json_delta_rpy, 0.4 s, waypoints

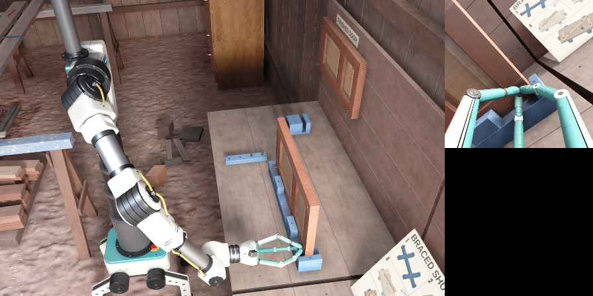R 656 -479 830, 100 3 -7, -6 -34 -94, 2, tips 0 -6 198, 6 3 199, -9 5 199. Base. Camera 379 -1345 1972, 4 79 -62, 99 -9 -5

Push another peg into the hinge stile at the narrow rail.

{"arm": {"position": {"x": 4.9, "y": -0.2, "z": 0.1}, "rotation": {"roll": 0.0, "pitch": 0.1, "yaw": 0.0}, "grip": 0.00, "thumb": {"thumb_x": 0.0, "thumb_y": 6.5, "thumb_z": -2.5}, "index": {"index_x": -12.5, "index_y": -5.0, "index_z": -5.0}, "middle": {"middle_x": 13.9, "middle_y": -7.1, "middle_z": -6.0}}, "base": {"forward": 0.0, "left": 0.1, "turn_left": 0.0}}
